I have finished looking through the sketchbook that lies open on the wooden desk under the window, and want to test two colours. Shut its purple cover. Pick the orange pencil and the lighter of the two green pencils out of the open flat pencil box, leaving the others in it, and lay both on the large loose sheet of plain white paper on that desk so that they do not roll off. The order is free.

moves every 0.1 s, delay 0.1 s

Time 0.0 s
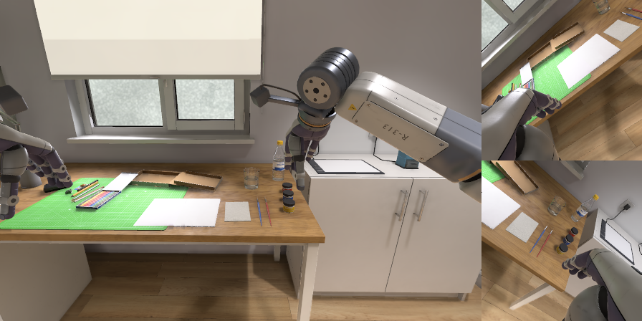C518 R530546367500600500502500600096t515488623i521606624m504606625r487607622l472604602e592535302 L410546341500600500498500400096t515512623i521394624m504394625r487393622l472396602e368548266 E502518

hold
Lm500502500
Li498500500m500519499r500511501l500502501
Li496500500m500544485r500542494l502524507
Li495500500m501555462r502563467l506554496
Lm502540457r503550448l507560468
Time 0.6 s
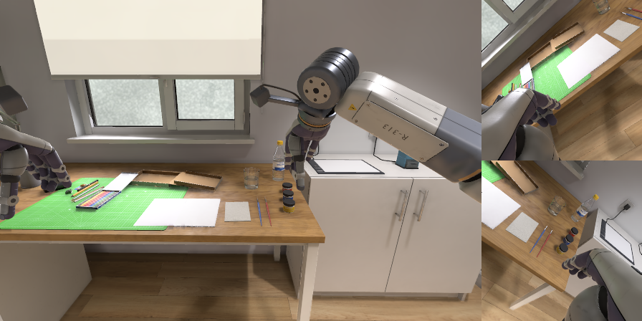C518 R530546367500600500502500600096t515488623i521606624m504606625r487607622l472604602e592535302 L410546341500600500498500400085t515512623i518395624m504429617r487424620l473412608e368548266 E502518

Li498500500m502517470l505538455
Lm501504488l501511465
Lm500501494l500500486
Lt504500500m500500495r500499496
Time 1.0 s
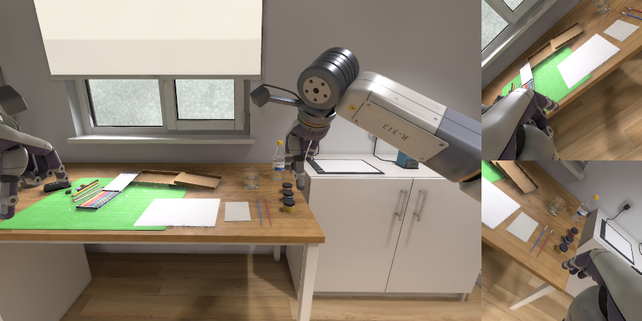C518 R530546367500600500502500600096t515488623i521606624m504606625r487607622l472604602e592535302 L410546341500600500498500400071t515512623i515395624m506457579r490461571l478462564e368548266 E502518

Lt516492501l501500499
Lt516483503
Lt512471503
Lt508469501
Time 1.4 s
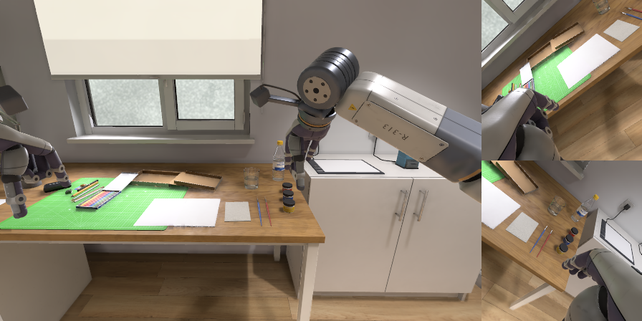C518 R530546367500600500502500600096t515488623i521606624m504606625r487607622l472604602e592535302 L410546341500600500498500400060t530501625i515394624m506457574r490460567l479462562e368548266 E502518

Lt506467496
Lt505468492
Lt504469489
Lt502471485
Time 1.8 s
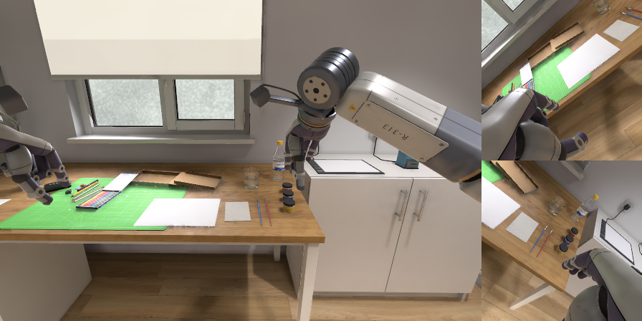C518 R530546367500600500502500600096t515488623i521606624m504606625r487607622l472604602e592535302 L410546341500600500498500400019t538459621i515394624m506457574r490460567l479462562e368548266 E502518

Lt500474484
Lt498479484
Lt498485486
Lt500492491
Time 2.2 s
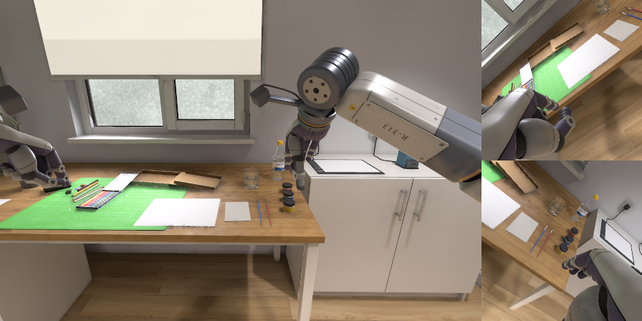C518 R530546367500600500502500600096t515488623i521606624m504606625r487607622l472604602e592535302 L410546341500600500498500400000t538428602i515394624m506457574r490460567l479462562e368548266 E502518

Lt501496494
Lt502499497
B500502495
Lt501500499 B500505487
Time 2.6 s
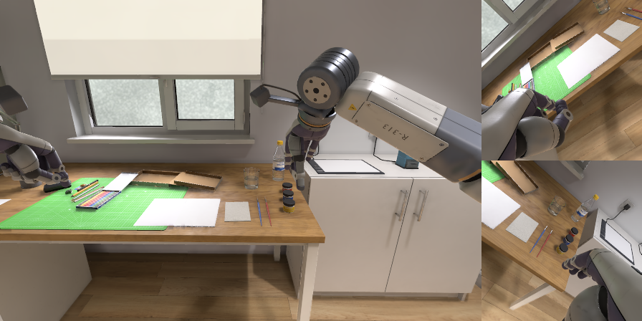C518 R530546367500600500502500600096t515488623i521606624m504606625r487607622l472604602e592535302 L410546341500600500498500400000t539422594i515394624m506457574r490460567l479462562e368548266 E502518

B500509478
Lt501500499 B500512470
B499515461
B498519453
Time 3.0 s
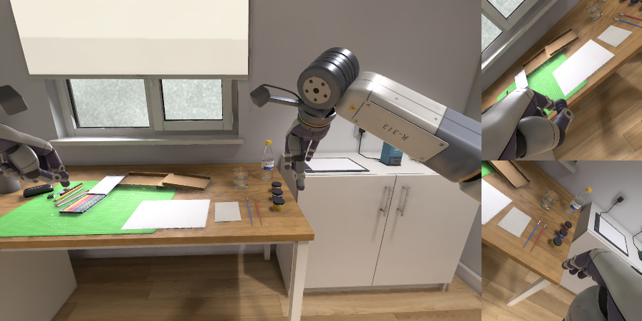C518 R530546367500600500502500600096t515488623i521606624m504606625r487607622l472604602e592535303 L410546341500600500498500400000t540422593i515394624m506457574r490460567l479462562e368548264 E502518

B498522446
B497526439
B495528434
B493531428
